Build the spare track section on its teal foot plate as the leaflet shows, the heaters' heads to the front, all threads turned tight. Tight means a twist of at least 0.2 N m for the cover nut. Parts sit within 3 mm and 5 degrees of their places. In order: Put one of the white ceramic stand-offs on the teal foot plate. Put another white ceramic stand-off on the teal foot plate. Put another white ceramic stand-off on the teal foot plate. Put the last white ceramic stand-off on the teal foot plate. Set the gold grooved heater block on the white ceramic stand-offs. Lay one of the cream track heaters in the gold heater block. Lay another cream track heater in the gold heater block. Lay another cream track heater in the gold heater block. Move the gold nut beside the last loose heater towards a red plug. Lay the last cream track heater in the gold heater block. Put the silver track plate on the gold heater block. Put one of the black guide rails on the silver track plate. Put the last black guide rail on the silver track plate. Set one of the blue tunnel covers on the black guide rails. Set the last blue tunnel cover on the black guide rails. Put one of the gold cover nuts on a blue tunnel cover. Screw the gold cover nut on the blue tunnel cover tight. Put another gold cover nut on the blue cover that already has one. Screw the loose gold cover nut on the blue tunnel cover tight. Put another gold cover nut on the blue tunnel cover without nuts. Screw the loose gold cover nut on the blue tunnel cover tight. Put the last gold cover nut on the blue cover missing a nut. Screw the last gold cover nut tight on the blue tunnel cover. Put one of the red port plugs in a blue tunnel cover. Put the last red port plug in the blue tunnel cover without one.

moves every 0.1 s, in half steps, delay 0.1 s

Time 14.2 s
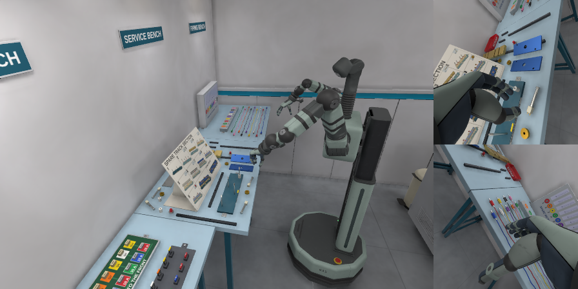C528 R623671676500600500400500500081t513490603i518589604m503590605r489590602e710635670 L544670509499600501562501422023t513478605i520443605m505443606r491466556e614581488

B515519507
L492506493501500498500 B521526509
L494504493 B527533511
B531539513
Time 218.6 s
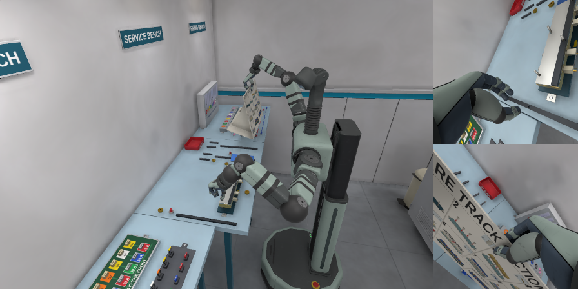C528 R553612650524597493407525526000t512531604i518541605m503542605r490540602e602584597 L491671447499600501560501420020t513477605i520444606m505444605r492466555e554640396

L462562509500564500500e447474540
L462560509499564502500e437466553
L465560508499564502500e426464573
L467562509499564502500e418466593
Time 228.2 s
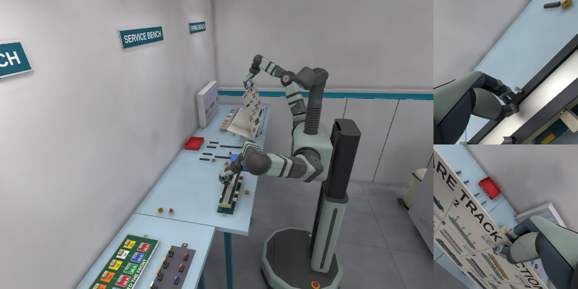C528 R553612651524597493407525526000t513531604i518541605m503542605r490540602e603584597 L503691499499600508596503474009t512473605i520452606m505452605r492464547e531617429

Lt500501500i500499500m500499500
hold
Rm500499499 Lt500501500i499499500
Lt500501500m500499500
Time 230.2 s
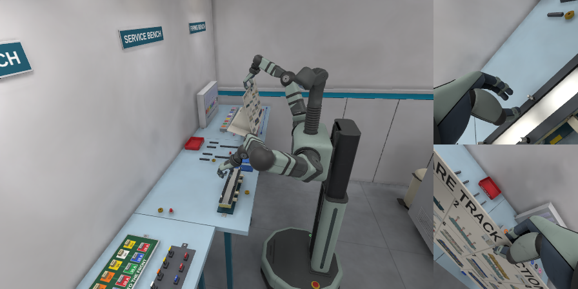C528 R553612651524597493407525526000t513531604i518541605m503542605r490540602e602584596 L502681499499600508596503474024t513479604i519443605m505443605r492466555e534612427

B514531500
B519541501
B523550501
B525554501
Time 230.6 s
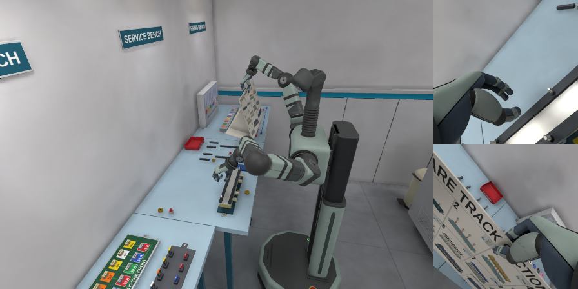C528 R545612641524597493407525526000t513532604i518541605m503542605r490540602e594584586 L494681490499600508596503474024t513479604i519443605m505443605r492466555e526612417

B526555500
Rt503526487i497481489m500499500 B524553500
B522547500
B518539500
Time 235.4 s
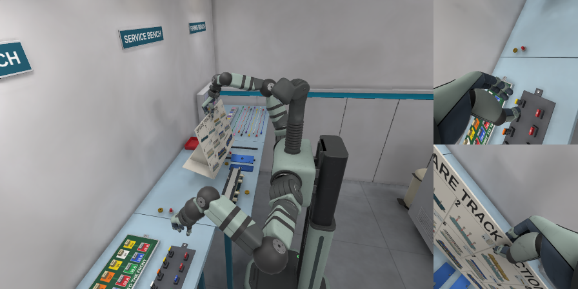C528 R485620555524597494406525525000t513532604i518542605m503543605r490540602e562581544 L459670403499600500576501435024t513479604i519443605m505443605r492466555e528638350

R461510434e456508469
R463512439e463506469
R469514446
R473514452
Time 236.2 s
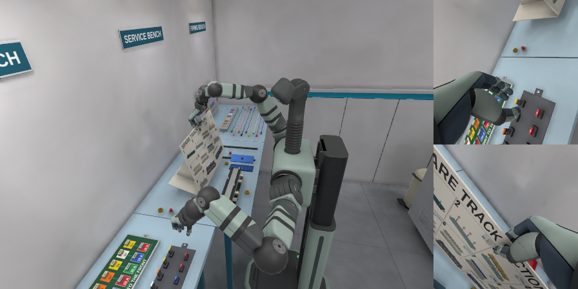C528 R467627528524597495406525524000t513532604i518542605m503543605r490541602e545585530 L459670403499600500576501435024t513479604i519443605m505443605r492466555e528638350

R478520462
R483522470
R491524479
R497528490
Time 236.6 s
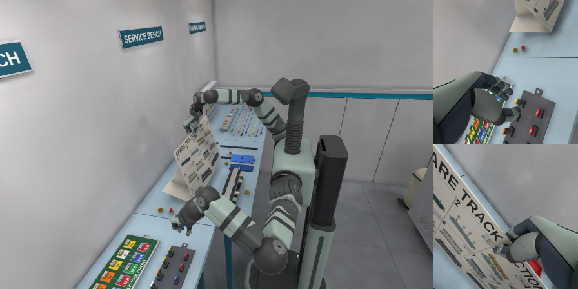C528 R463631521524597495406525524000t513532604i518542605m503543605r490541602e542587527 L459670403499600500576501435024t513479604i519443605m505443605r492466555e528638350

R503528499
R504526501
R504514501
R504504501
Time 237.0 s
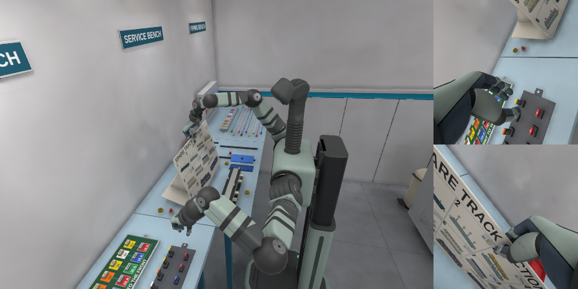C528 R462638519524597495406525523000t513532604i518542605m503543605r490541602e541588530 L459670403499600500576501435024t513479604i519443605m505443605r492466555e528638350

R502506501
R499512502
R491512507
R481510510
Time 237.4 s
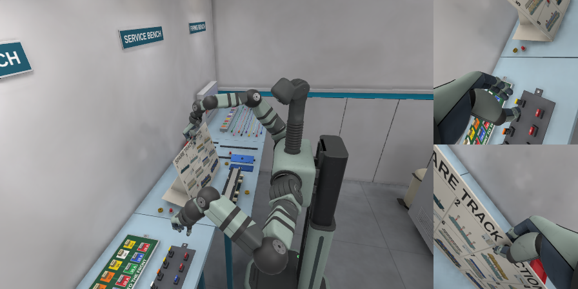C528 R461640519524597494406525523000t513532604i518542605m503543605r490541602e539590531 L459670403499600500576501435024t513479604i519443605m505443605r492466555e528638350

R477508511
R478506509
R479508509
R479508509
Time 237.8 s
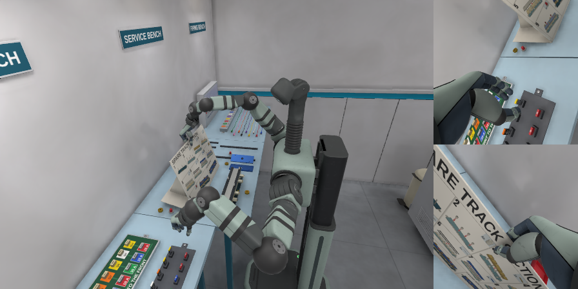C528 R455643521524597494406525523000t513532604i518542605m503543606r490541602e535593529 L459670403499600500576501435024t513479604i519443605m505443605r492466555e528638350

R480510507
R480510507
R482510508
R482510508
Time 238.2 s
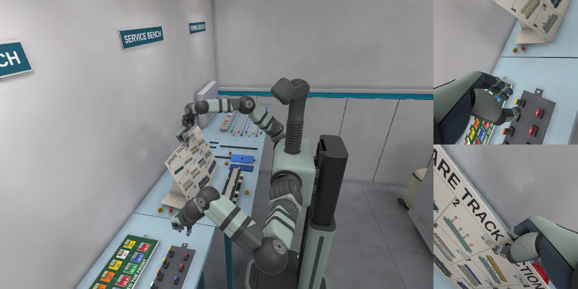C528 R451644523524597494406525524000t512532604i518542605m503543606r490542603e531596526 L459670403499600500576501435024t513479604i519443605m505443605r492466555e528638350

R482512508t502525488m500498499r501493496
R484510509
R492506505
hold
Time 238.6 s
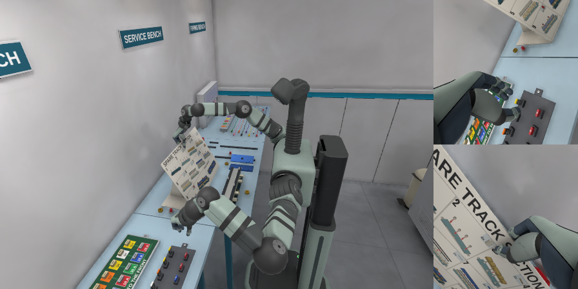C528 R446647524524597494406525523000t512532604i518542605m503543606r489542602e527600524 L459670403499600500576501435024t513479604i519443605m505443605r492466555e528638350

hold
hold
Rt501513495i499490495m500499499r501496498
R504502501t500499500i500499500m500499500r500499500
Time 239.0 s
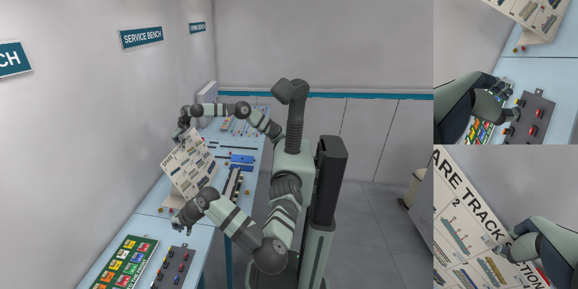C528 R446647524524597494406525523000t512532604i518542605m503543606r489542602e527601524 L459670403499600500576501435024t513479604i519443605m505443605r492466555e528638350

Ri499500500m500501500r500501500
Ri499500500
Rt500500499i500501500m500502500r500501499
Rm500502500r500502500
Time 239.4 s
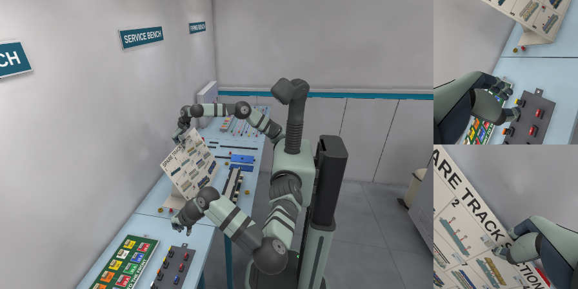C528 R445648524524597495406525523002t512529605i518544606m503544606r489543603e527601524 L459670403499600500576501435024t513479604i519443605m505443605r492466555e528638350

Rt500497500i500508500m500505500r500505500
Rt500493500i500514499m500509500r500510500
Rt500490500i499515497m500511500
Rt500489500i500512499m500512500r500510500
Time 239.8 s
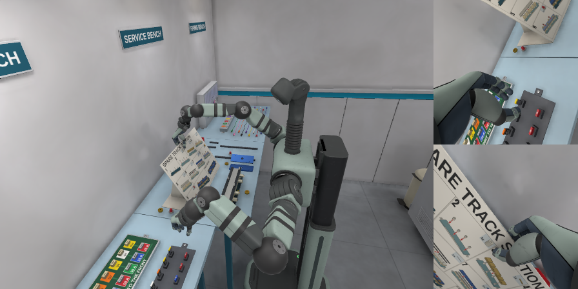C528 R446647524524597495406525523011t512526604i518550606m503549605r489548602e527601524 L459670403499600500576501435024t513479604i519443605m505443605r492466555e528638350

Rt500490500i500509500m500511499r500510500
Rt500492500i500507501m500509500r500510500
Rt500496500r500509500
Rt500499500
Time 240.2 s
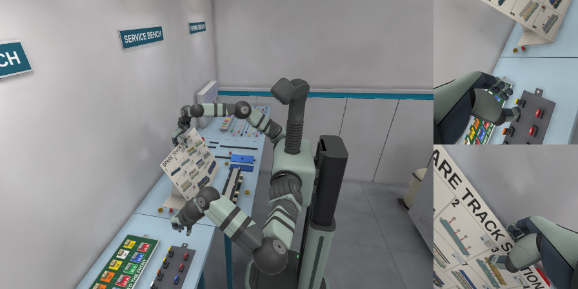C528 R445647524524597495406525523037t512514604i518564605m503563605r489561602e527601524 L459670403499600500576501435024t513479604i519443605m505443605r492466555e528638350

hold
hold
R501492503
R499478504498500499500
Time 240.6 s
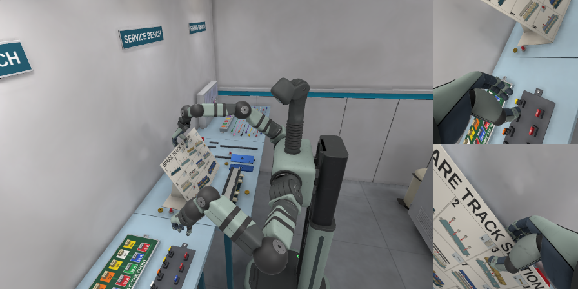C528 R445647524524597495406525523040t512513604i518566605m503565605r489566602e527601524 L459670403499600500576501435024t513479604i519443605m505443605r492466555e528638350

R494466504
R492458505e478530468
R492456504e478532473
R495460502e482528485
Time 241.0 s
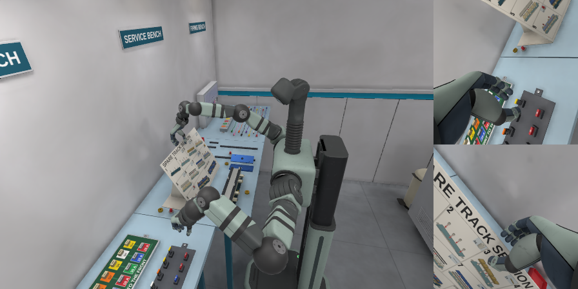C528 R443639525524597494406525523040t512513604i518566605m503565605r489566602e523605518 L459670403499600500576501435024t513479604i519443605m505443605r492466555e528638350

R499474504e488520493
R502488505e492512499
hold
L504498501
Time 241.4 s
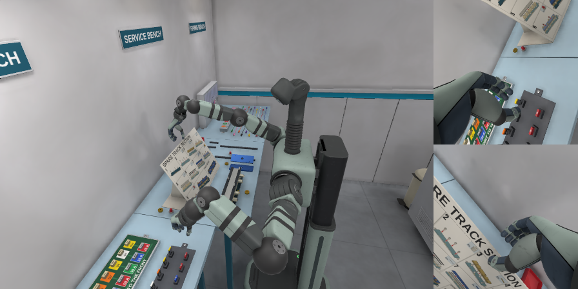C528 R442635525525597494406525523040t512513604i518566605m503565605r489566602e522608517 L459670403499600500576501435024t513479604i519443605m505443605r492466555e528638350

hold
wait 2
R507500505
hold
hold
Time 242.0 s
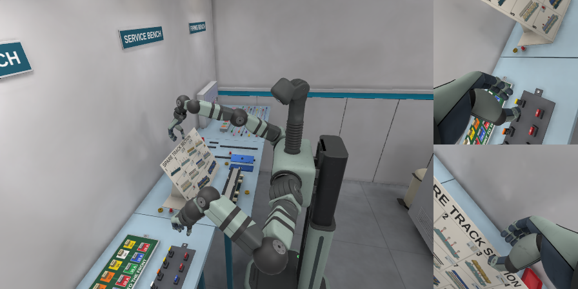C528 R442635526525597494406525523040t512513604i518566605m503565605r489566602e522607517 L459670403499600500576501435024t513479604i519443605m505443605r492466555e528638350

hold
R513486505501498503500
R524474511500496504500
R542486524500494506500
R561504531501492509500
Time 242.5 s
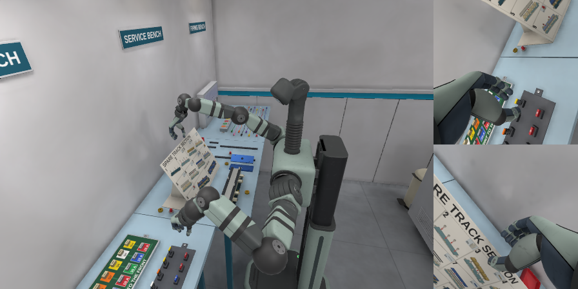C528 R444632526523597495405524522040t512513604i518566605m503565605r489566602e524604518 L459670403499600500576501435024t513479604i519443605m505443605r492466555e528638350

R571510533503488510500
R581512539502484511500
R588516544503482514500e587486644
R597520549503480516500e595510640
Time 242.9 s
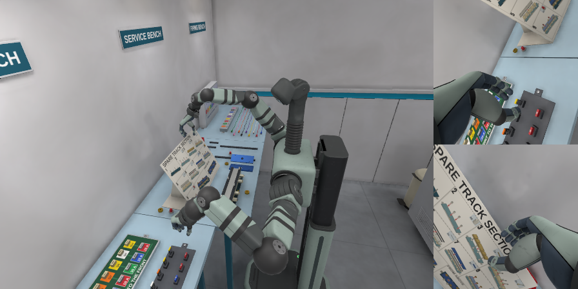C528 R458634534516599497402516514040t512513604i518566605m503565605r489566602e541591541 L460670403499600500576501435024t513479604i519443605m505443605r492466555e528638350

R604526554501480515500e602528632
R603536560500480513500e600548621
R596544568500482511500e596564604
R585554575499484508500
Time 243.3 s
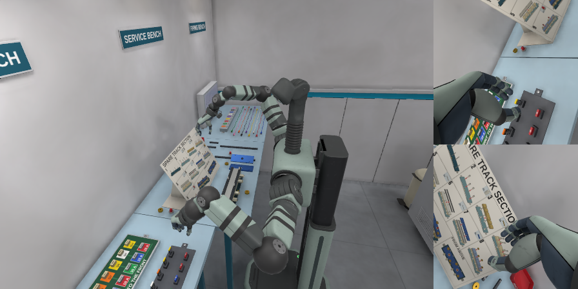C528 R481641547503600500400503498040t512513604i518566605m503565605r489566602e568600576 L460670403499600500576501434024t513479604i519443605m505443605r492466555e528638350

R575562579499486504500
R565568582499488502500
R559572582500490500500
R553570580501492498500
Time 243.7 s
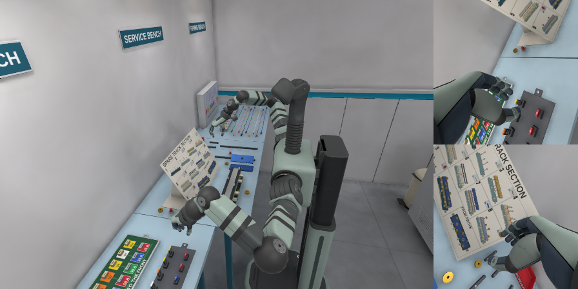C528 R496655565499600500401499487040t512513604i518566605m503565605r489566602e585619589 L460670403499600500576501435024t513479604i519443605m505443605r492466555e528638350

R549564574501492498500
R540554560501492498500
R530540541500494500500
R519522524
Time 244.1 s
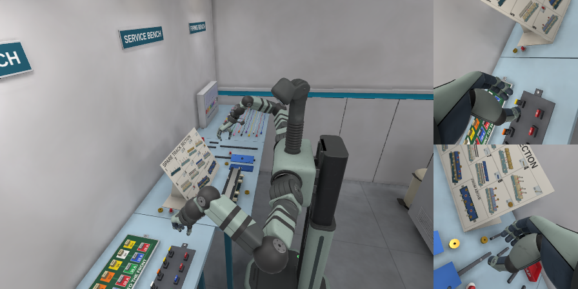C528 R506669579500600499402499481040t512513604i518566605m503565605r489566602e593634593 L460670403499600500576501435024t513479604i519443605m505443605r492466555e528638350

R507508509
hold
hold
R503498499
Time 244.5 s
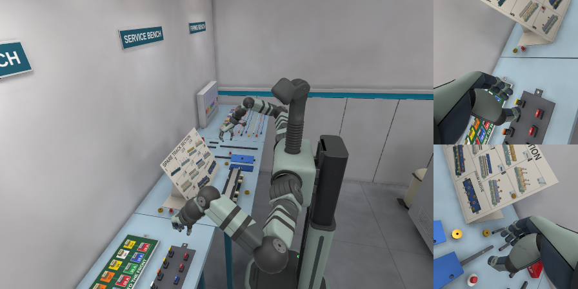C528 R507671581499600499402499481040t512513604i518566605m503565605r489566602e593636593 L460670403499600500576501435024t513479604i519443605m505443605r492466555e528638350

hold
hold
R501496498
hold
hold
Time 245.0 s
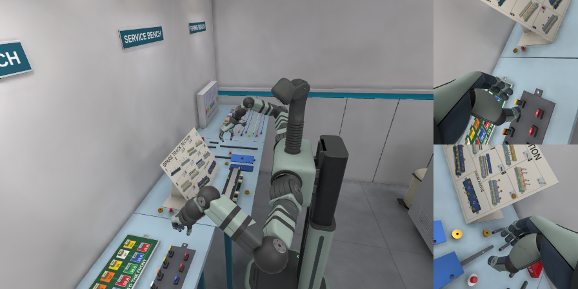C528 R507671581499600500402499481040t512513604i518566605m503565605r489566602e593635593 L460670403499600500576501435024t513479604i519443605m505443605r492466555e528638350

hold
B499500500
B490503500
B475507499
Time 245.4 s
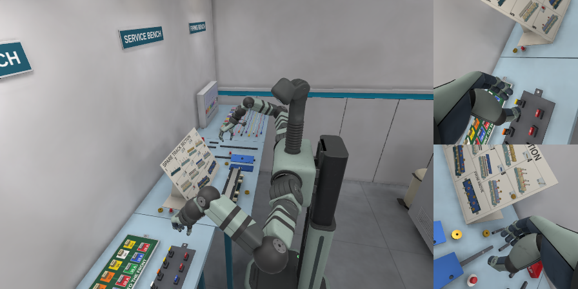C528 R507671581500600499402499481040t512513604i518566605m503565605r489566602e593635593 L460670403499600500576501435024t513479604i519443605m505443605r492466555e528638350

B461510498
B452512498
B449513499
B454512499
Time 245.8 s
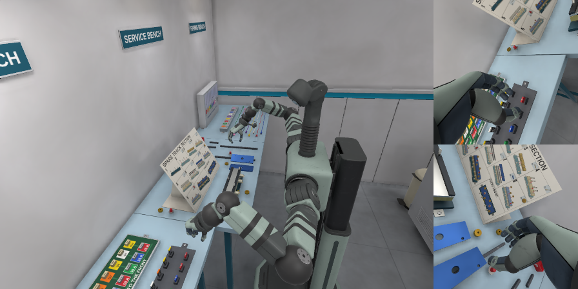C528 R524670572499600500402499481040t512513604i518566605m503565605r489566602e608636586 L476669394499600500575501434024t513479604i519443605m505443605r492466555e541638343

B466509498
B482504499
hold
hold
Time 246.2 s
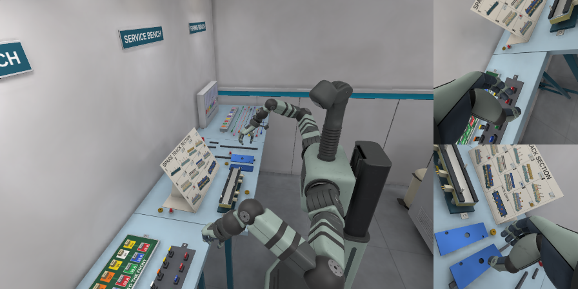C528 R536670565499600500402499482040t512513604i518566605m503565605r489566602e622635578 L488669388499600500575501434024t513479604i519443605m505443605r492466555e554638335

hold
hold
hold
hold
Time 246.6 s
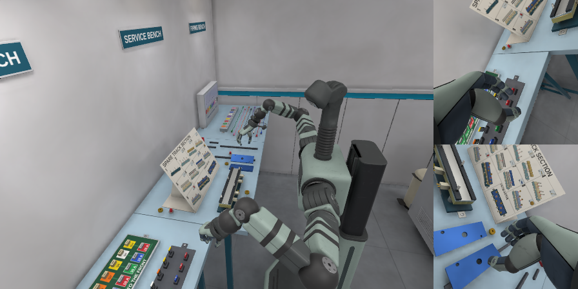C528 R535671566500600499402499482040t512513604i518566605m503565605r489566602e621635578 L486670389499600500575501434024t513479604i519443605m505443605r492466555e554638336

hold
hold
hold
Rt500498501i500503501m500502500r500499500
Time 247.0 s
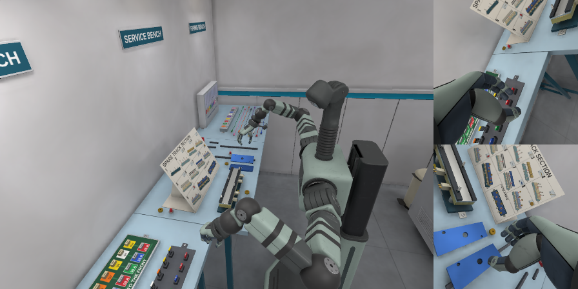C528 R535671566499600500402499482040t512513604i518566605m503565605r489566602e621635578 L486670389499600500575501434024t513479604i519443605m505443605r492466555e554638336

Rt500491501i501511501m501508500r501487495
Rt500483500i502517500m502516501r501472481
Rt500480498i502516499m502520500r502471465
Ri501511498m501516499r504482463
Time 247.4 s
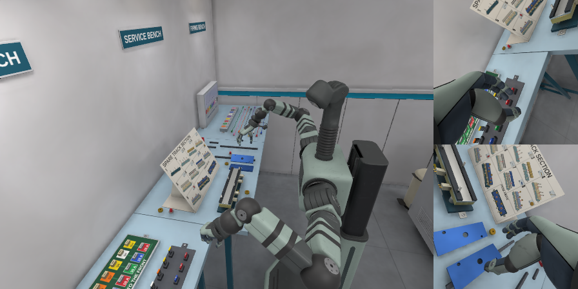C528 R535670566499600500402499482066t512501605i519580606m504578606r488544589e621635578 L487670389499600500575501434024t513479604i519443605m505443605r492466555e554638336

Ri500506499r502495477
Ri500503499r500499491
R503498499r499500495
Ri500501500r499501496
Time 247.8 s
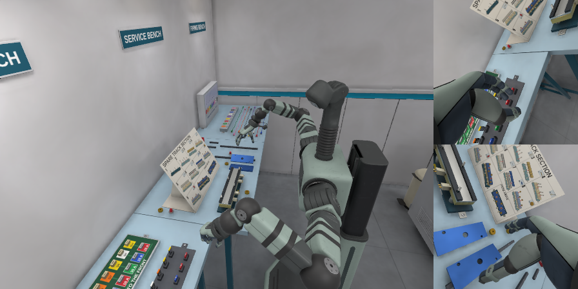C528 R535670566499600500402499482081t512490603i520588604m505590605r492533559e621635578 L486670389499600500575501434024t513479604i519443605m505443605r492466555e554638336

hold
R502494501500496500500t500508501i500493501m500496500
R501486503501488498500t500510501i500492501m500493500
R498492506503474493500m500490500
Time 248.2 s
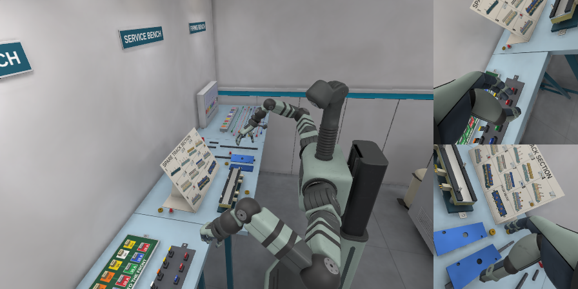C528 R535670566500600500402500479079t512494604i520584605m505587605r491534555e621635578 L486670389499600500575501434024t513479604i519443605m505443605r492466555e554638336

R494520511505454487500t500505500i500495500m500495500
R491544514506442483500i500496500m500495500
R490554515508438484500t500507500
R491556514511438487500t500501500e430470489
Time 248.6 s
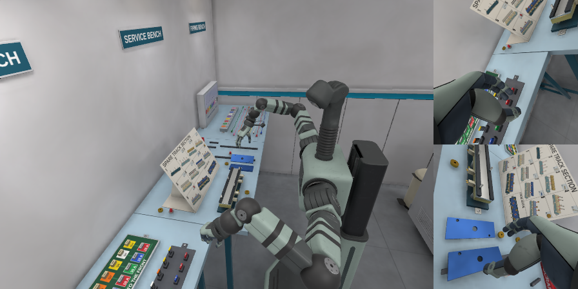C528 R533677570510599507420512442063t512502604i520578605m505579605r491534555e611624576 L486670389499600500575501434024t513479604i519443605m505443605r492466555e554638336

R493556514513438488500i500499500
R495556513515438489500
R495556513516436491500
R496556511515444495500 L503498499
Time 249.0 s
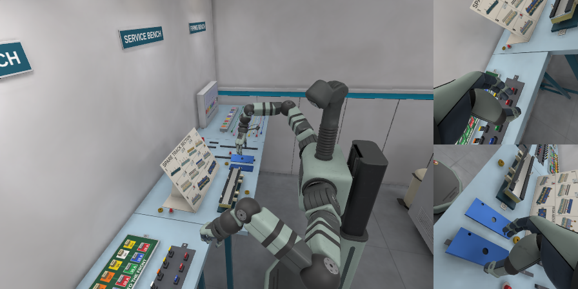C528 R532688573513597521451524416063t512502604i520577605m505578605r491534555e599620573 L486670389499600500575501434024t513479604i519443605m505443605r492466555e554638336

R497552507510462497500
R500540504507478498500
R503520503
hold
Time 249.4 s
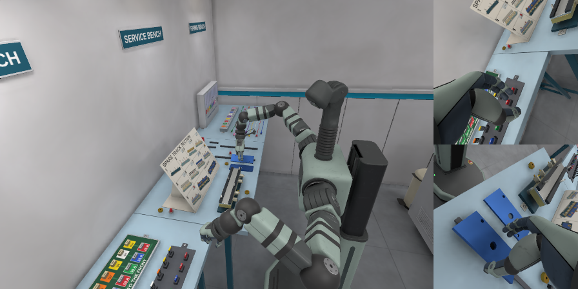C528 R531698575508595530475532409063t512502604i520577605m505578605r491534555e589620570 L486670389499600500575501434024t513479604i519443605m505443605r492466555e554638335

hold
hold
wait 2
R500498500
hold
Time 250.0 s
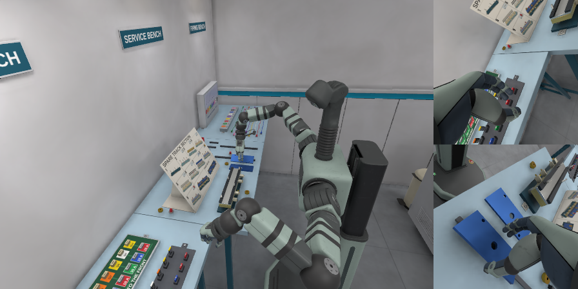C528 R531698575508595530474532409063t512502604i520577605m505578605r491534555e589620570 L486670389499600500575501434024t513479604i519443605m505443605r492466555e554638335

hold
hold
R502512501
R502526501
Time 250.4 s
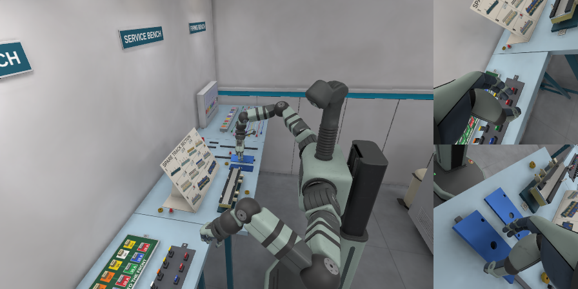C528 R530698575508595530474532409063t512502604i520577605m505578605r491534555e589620570 L486670389499600500575501434024t513479604i519443605m505443605r492466555e554638335

R504530501
R504526501
R504516501
hold
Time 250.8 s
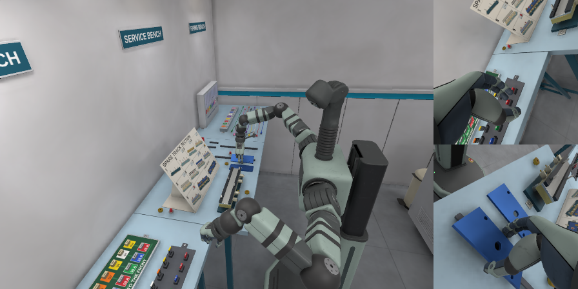C528 R530703575508595530474531408061t512502604i519575605m505576605r491534555e588622571 L487669388499600500575501434024t513479604i519443605m505443605r492466555e554638335

Ri501502500m501501500
Ri501503500
R505512504503498499500i501504500
Rm500502501
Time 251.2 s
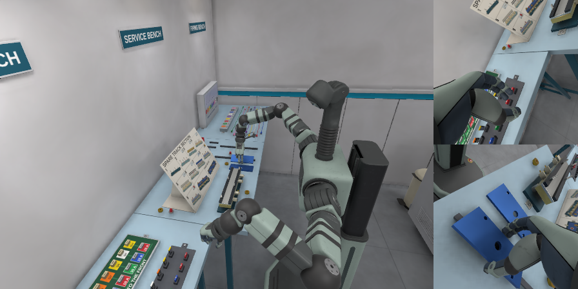C528 R530703575507595529474530408061t512502604i520575605m505576605r491534555e588622571 L486670388499600500575501434024t513479604i519443605m505443605r492466555e554638336

R507512505503500499500i500505500
R506516507
R508522507505500498500i500506500m500503501
R509524510i500507500
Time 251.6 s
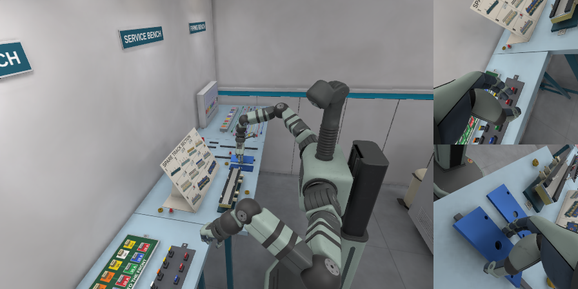C528 R530703574507595529474530408060t512502604i520574605m505576605r491534555e588623571 L487670388499600500575501434024t513479604i519443605m505443605r492466555e554638336

hold
Ri501508500
Ri501508499m501504500
R507526509506500496500i501509499
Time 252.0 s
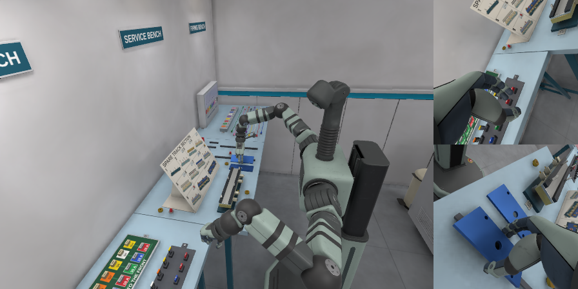C528 R530703575506596529474529408061t512502604i520575606m505577605r491534555e588623571 L487670388499600500575501434024t513479604i519443605m505443605r492466555e554638336

hold
Ri501509499
R510522508i500510499m500504501
R510516508
R508514507
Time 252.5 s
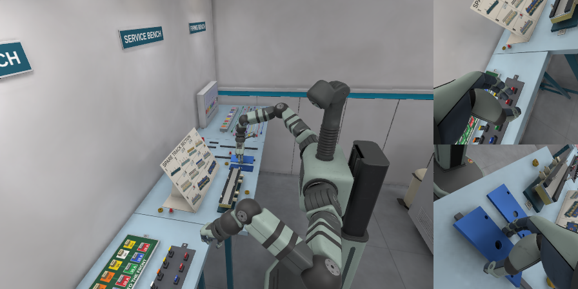C528 R530703575507596529475530408062t512502604i520576606m505577605r491534555e588622571 L487670388499600500575501434024t513479604i519443605m505443605r492466555e554638336

Ri501509499
hold
Ri501509498
Rm500501500
Rt500505500i500505499m500497500
Rt500506500i500503500m500495500
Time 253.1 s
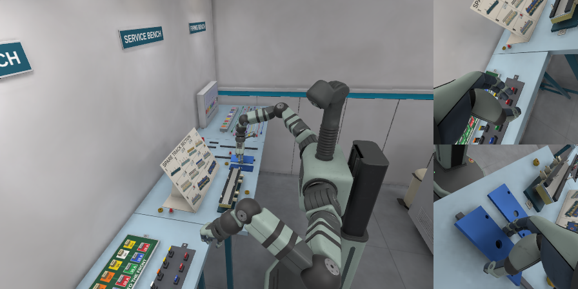C528 R530703575507595530475530408064t512502604i520578605m505579605r491534555e588622571 L487670388499600500575501434024t513479604i519443605m505443605r492466555e554638336

R507514505t500506500i500502500m500495500
Rt500505500m500500501
Rt500505500m500501500
Rt501513499i500494500m500493499r500500499
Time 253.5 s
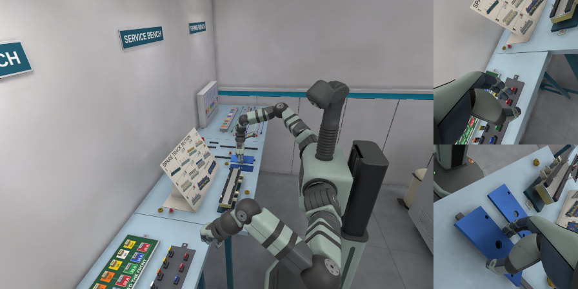C528 R530703575507595530475531408056t513508604i519577605m505576605r491534555e588622571 L486670388499600500575501434024t513479604i519443605m505443605r492466555e554638336

Rt502526496i499486500m500485498r500500497
Rt503535490i499479499m499479496
Rr500500498
Rt503536489i499479498m499479496r500500498
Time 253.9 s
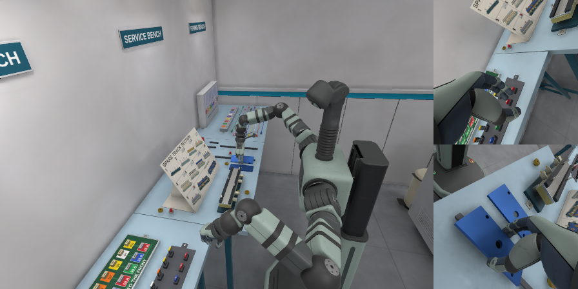C528 R530703575508595530475531408051t513511604i519575605m505574605r491534553e588622571 L486670388499600500575501434024t513479604i519443605m505443605r492466555e554638336

Rt503532492i499482499m500482497r500500498
Rt502527493r500500498
R508514512t503528492m500484497r500500498
R509504510
